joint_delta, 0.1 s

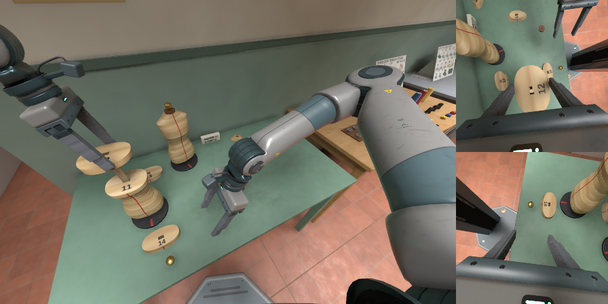R joints 98 24 -110 137 -99 48 4, 342 31 168, -15 41 -90, 94 35 0, 86. L joints 115 65 -93 123 -65 89 -10, 463 291 363, 1 -22 -98, -94 -34 7, 93. Torso joints 702. Base. Camera 136 -6 669, 70 -6 -71, -9 -100 0

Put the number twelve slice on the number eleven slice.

L495500499500497497494497 B500500500
